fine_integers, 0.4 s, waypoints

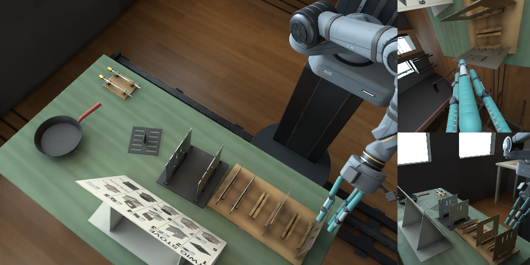R 512 195 952, 71 -1 -70, -61 -50 -61, 32. Base. Camera 970 25 1960, -42 -25 -87, -57 82 3
51229,19456,95230,-22454,12994,-9469,3203,0,0,0

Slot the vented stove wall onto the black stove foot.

52108,19226,93626,-22416,12991,-9639,3203,0,0,0
